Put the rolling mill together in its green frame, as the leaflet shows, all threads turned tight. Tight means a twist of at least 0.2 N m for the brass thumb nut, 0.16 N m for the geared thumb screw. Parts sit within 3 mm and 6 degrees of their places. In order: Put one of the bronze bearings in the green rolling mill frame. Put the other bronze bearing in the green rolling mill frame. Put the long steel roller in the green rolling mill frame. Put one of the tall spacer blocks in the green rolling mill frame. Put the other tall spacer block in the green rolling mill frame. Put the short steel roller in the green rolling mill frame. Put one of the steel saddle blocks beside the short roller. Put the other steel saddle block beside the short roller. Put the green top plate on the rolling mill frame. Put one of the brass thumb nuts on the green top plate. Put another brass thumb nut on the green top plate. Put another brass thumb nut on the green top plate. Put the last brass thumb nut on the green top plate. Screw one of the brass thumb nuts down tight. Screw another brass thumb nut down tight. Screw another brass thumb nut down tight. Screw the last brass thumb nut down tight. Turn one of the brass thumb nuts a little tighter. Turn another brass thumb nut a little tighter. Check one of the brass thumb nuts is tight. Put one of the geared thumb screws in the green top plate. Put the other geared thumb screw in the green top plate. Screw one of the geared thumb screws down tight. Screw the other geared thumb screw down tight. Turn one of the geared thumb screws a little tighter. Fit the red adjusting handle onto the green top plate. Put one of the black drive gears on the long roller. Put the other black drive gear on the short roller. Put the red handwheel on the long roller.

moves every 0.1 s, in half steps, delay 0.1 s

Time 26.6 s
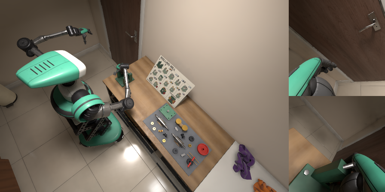C563 R463782457516598507434505575011t515534625i521559625m504560625r488599622l472599605e483750356 L383733517507598520467521408096t515512623i521394624m504394625r487393622l472396602e295700445

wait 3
Rt501505498i500497499m500499499
Rt500501500i500499500m500499500
Rt500499500i500501500m500501500r500501500l500501500
Rt500498500i500502500m500502500r500502500l500502499
Rt500498500i500502500m500503500r500503500
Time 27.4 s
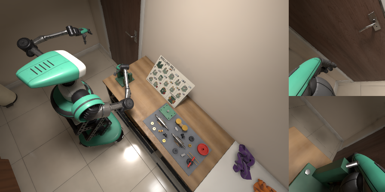C563 R463783457516598507434505575014t515532625i521561625m504561625r488599622l472600605e483750356 L383733517507598520467521408096t515512623i521394624m504394625r487393622l472396602e295700445

Rt500497500i500503500m500503500r500504500l500502499
R500500500t500495500i500506500m500508500r500505500l500503498
Rt500495500m500506500r500503500l500503498
Ri500504500r500499500l500503498
Rr500497500l499503498
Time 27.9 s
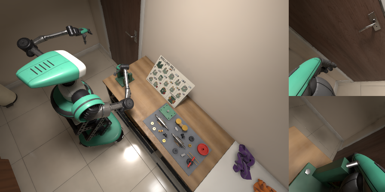C563 R463783457516598507434506575026t514527625i521567625m504568625r488605622l473600604e483750356 L383733517507598520467521408096t515512623i521394624m504394625r487393622l472396602e295700445

R500490500r500496500l499502499
R500470500r500496500
R500448500r500496500l499501500
R500430500r500496500l500499500
R500420500r500496500l500498501
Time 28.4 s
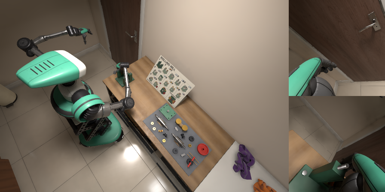C563 R463776457516598507434505575028t515526625i521568625m504569625r488599622l472601604e484748357 L383733517507598520467521408096t515512623i521394624m504394625r487393622l472396602e295700445

R500414500r500496500l500497501
R500420500r500495500l500496502
R500430500r500495500
R499454499r500495500l500498501
R500478500r500496500l500497501
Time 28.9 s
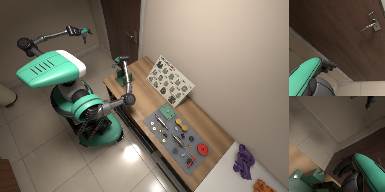C563 R463755457516598507434505575028t515526625i521568625m504569625r488591622l472596607e486740361 L383733517507598520467521408096t515512623i521394624m504394625r487393622l472396602e295700445

Rr500496500l500496502
Rr499496500l500496502
Rr499496500l500496502
Rt500498500i500502501r500497500
Rt500491501i501511502m500506501r500492499l500498501
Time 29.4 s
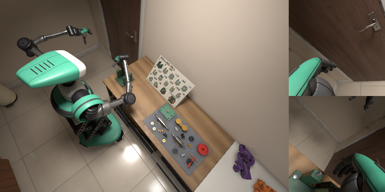C563 R463754457516598507434505575028t515526625i521568625m504569625r487585622l472590609e487739362 L383733517507598520467521408096t515512623i521394624m504394625r487393622l472396602e295700445

Rt500478502i502524502m501518502r501476489l503481501
Rt501471500i502528500m502526502r502459468l506458488
Rt501472497i502525497m502527500r502466452l507452463
Rm501520497r501482462l503473454
Rr501496481
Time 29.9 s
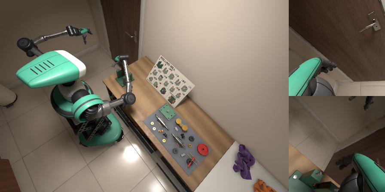C563 R463754457516598507434505575093t515493625i524602625m506599627r489541580l479539585e487739362 L383733517507598520467521408096t515512623i521394624m504394625r487393622l472396602e295700445

Rm500505499r501500496l499502487
Rr501500498l501500497
R509498486500502500500t500505501i500495500m500493500r500501496l501500496
R525492463499506501500t500511501i500490500m500488500
R542486436500508503500t500513501i500490500m500489500
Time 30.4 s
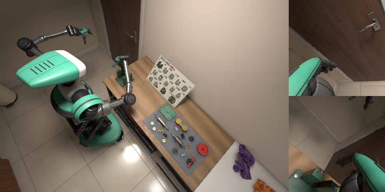C563 R464754455516598507435505576094t515491624i524599626m506602625r490540568l479539561e487739361 L383733517507598520467521408096t515512623i521394624m504394625r487393622l472396602e295700445

R557482417500512503500t500512500m500488500r500500499
R564480405500514503500t500512500i500493499m500488500
R566478401500514503500t499512500i500490500m500488500
R567480399497514503500t500513500i500489500m500488500
R569480401497514503500t500511500i500488500m500488500e521490402
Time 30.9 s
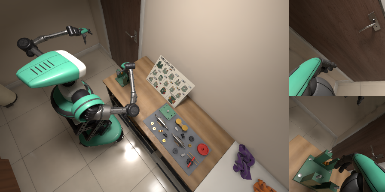C563 R480749431514599506444503583057t515511625i524584626m506583625r490540566l479539560e495741341 L383733517507598520467521408096t515512623i521394624m504394625r487393622l472396602e295700445

R570484399498514504500t500509500i500488500m500488500e514486397
R569486398498514504500t500509500i500488500m500495500
R569490398498514504500t500507500i500494500m500495500
R569496398498514504500t500503500i500496500m500496500
R569498398498514504500i500497499m500498499
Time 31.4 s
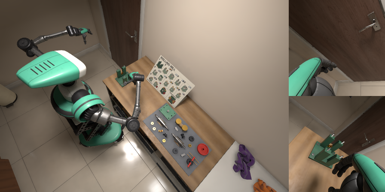C563 R498745404512599504455502589029t515525625i524569626m506569626r490540566l479539560e497738313 L383733517507598520467521408096t515512623i521394624m504394625r487393622l472396602e295700445

R570498396500516503500t501508498i500494499m500495499r500500498l500500499
R572500398500516503500t500502500i500499500m500499500r500500499l499500500
R569500398498514504500t500506498i500498499m500497499r500500499l500500499
R561500410499512501500t499497501i500502501m500501501r500500501l500500501
R548500431499510501500
